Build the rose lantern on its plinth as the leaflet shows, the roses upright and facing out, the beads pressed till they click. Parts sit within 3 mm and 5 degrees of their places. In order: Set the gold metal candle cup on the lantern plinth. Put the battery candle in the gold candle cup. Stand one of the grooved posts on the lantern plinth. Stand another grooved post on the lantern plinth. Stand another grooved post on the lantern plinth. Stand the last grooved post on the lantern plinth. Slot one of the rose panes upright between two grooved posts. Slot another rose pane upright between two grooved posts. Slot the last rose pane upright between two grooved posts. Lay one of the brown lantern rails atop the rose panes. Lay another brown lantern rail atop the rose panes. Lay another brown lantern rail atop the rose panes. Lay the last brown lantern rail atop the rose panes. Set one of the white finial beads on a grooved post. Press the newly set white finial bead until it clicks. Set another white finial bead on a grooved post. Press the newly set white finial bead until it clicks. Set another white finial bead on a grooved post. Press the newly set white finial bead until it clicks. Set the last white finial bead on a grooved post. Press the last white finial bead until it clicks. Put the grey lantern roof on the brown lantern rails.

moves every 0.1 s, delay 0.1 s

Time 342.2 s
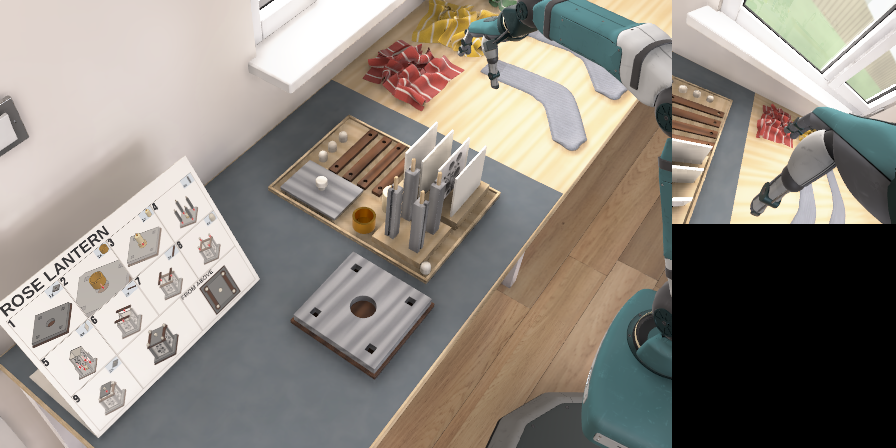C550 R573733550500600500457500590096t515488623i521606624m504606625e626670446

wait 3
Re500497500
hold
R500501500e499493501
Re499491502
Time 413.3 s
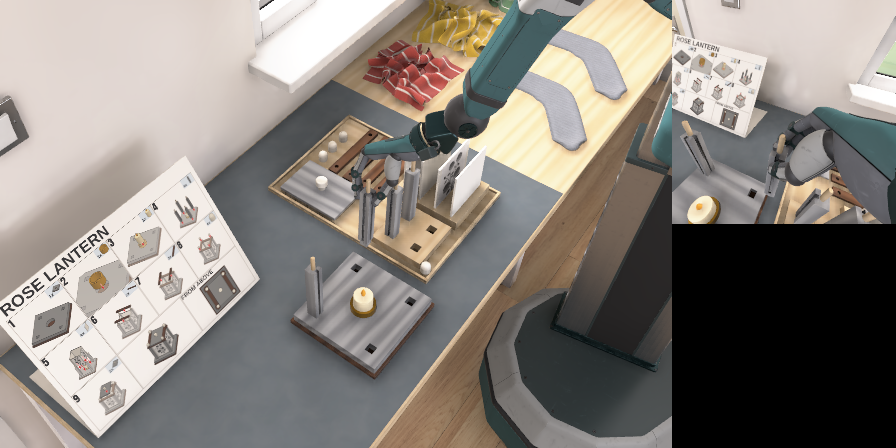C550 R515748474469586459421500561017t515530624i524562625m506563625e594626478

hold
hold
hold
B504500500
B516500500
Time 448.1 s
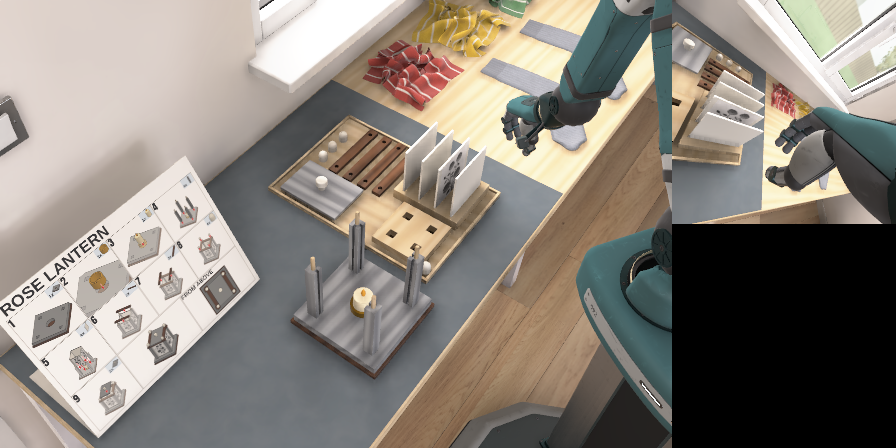C550 R594743507512599509468496595032t515524624i524571626m507570625e606609446

B500500461
R500500500 B500500472
B500500483
R499500500 B501500495
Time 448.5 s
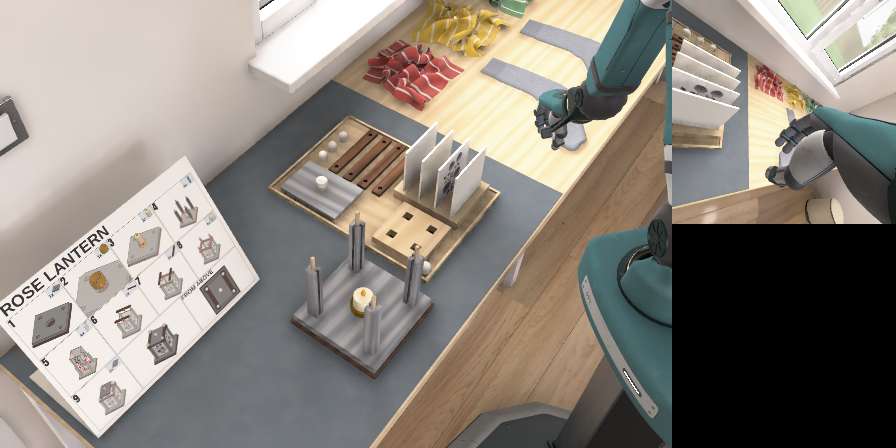C550 R606743510513599507478496597032t515524624i524571626m507570625e611609448

B505500510
B511500528
B517501545
R498500499 B522501558
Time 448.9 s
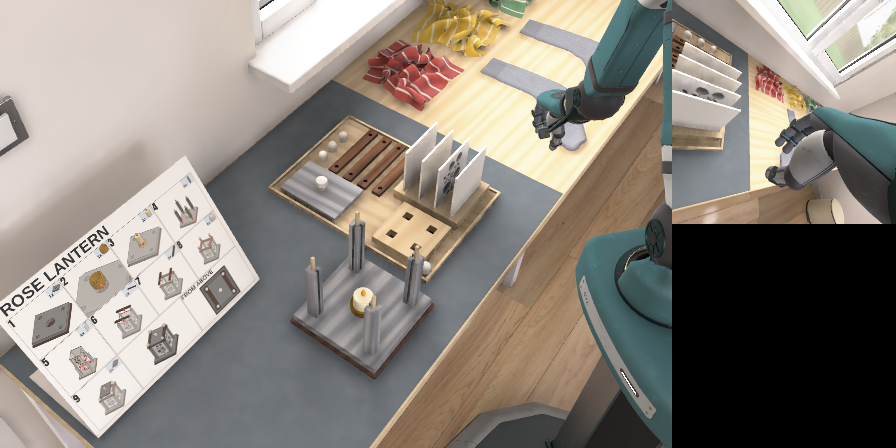C550 R598743508512599508474496596032t515524624i524571626m507570625e603609446

B526502566
B528502570
B527502570
B526502565
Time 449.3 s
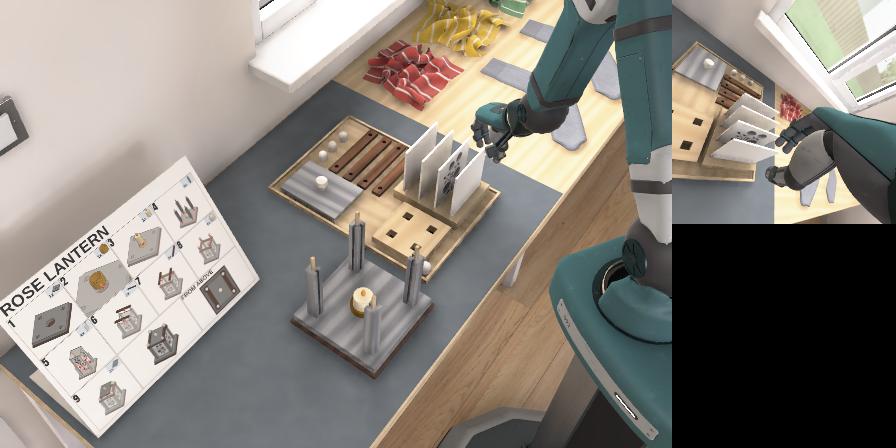C550 R565743497511599510455496589032t515524624i524571626m507570625e582609437

B522501556
B517501543
B511501528
hold
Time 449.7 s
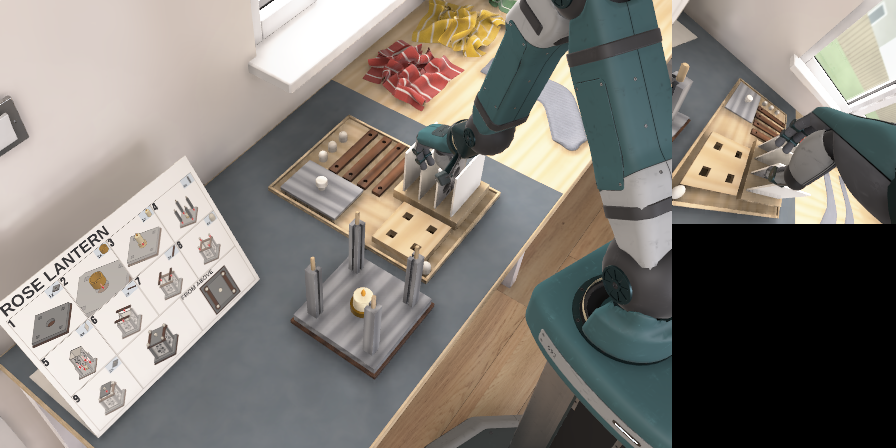C550 R542743484509599512442496582032t515524624i524571626m507570625e570609428

R501500501
hold
hold
hold
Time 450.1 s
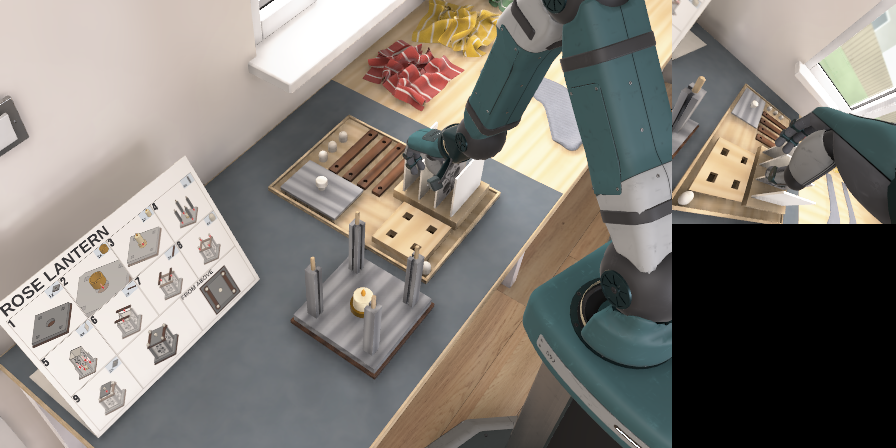C550 R542743483509599512442496581032t515524624i524571626m507570625e570610428

R500496503501499499500
R501492510501498498500t500504501i500494500m500495500
R501496524503496496500
R501502538505493493500t500505500i500494500m500495500
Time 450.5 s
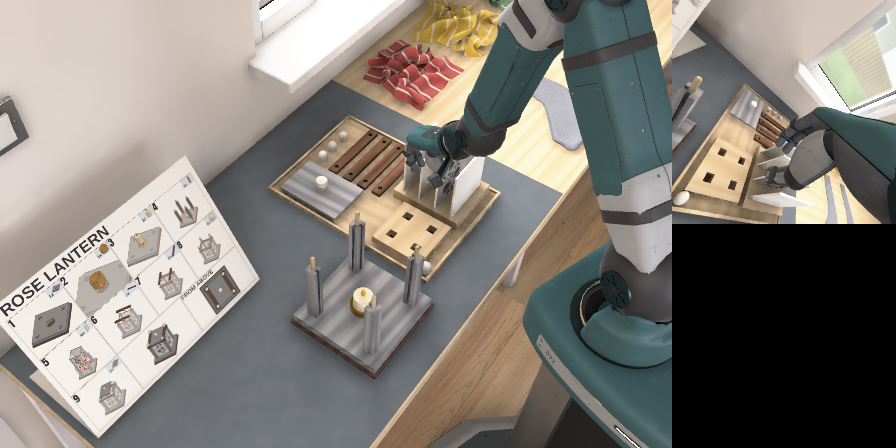C550 R542741486511599513440496580028t515525625i524568626m507568625e570609428

R502510547506491491500t500502499i500498499m500499499
R503513551507490490500t500504499i499497499m500498499
R503516552508490490500t500501500i500498500m500499500
R503517551508490490500t500502500i500498500m500498500
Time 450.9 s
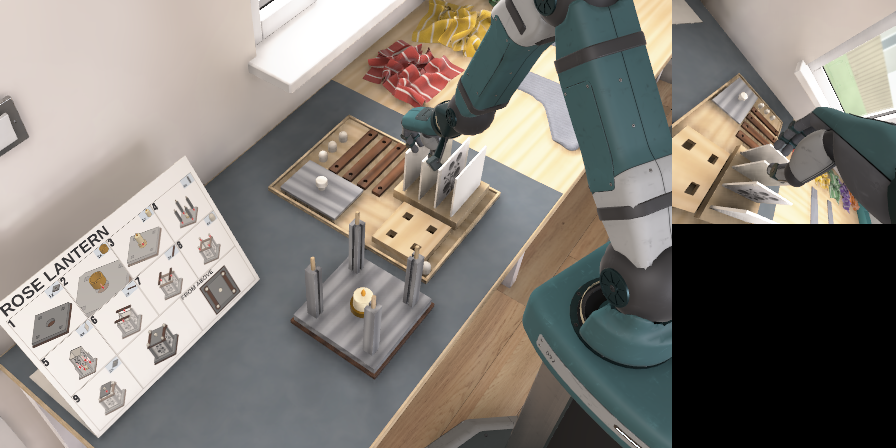C550 R543746506521595524430498571019t515530624i524563625m507564625e570619438

R503517546507491491500
R503516538506492492500t500499500i500501500m500501500
R502514526504494494500t500502500i500499500m500499500
R501511515503497497500
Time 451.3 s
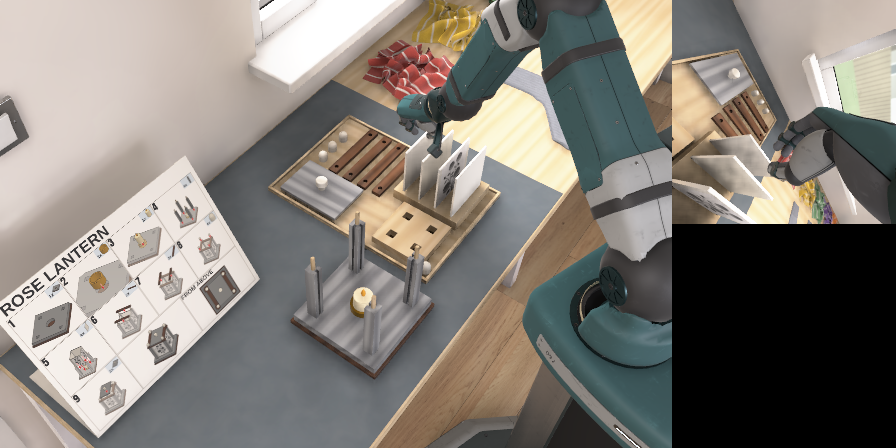C550 R544752524529589535422502562018t515530624i524562625m507564625e569630446

R500506507502499499500
Rt500499500i500501500
hold
hold
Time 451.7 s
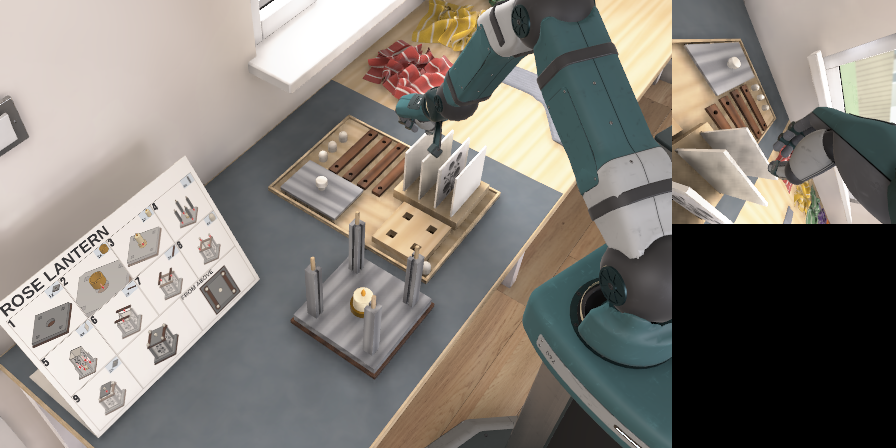C550 R544755527530588537421502561016t515531624i524562625m507562625e569632447

R500503499
R500506500
R500512500
R500516500
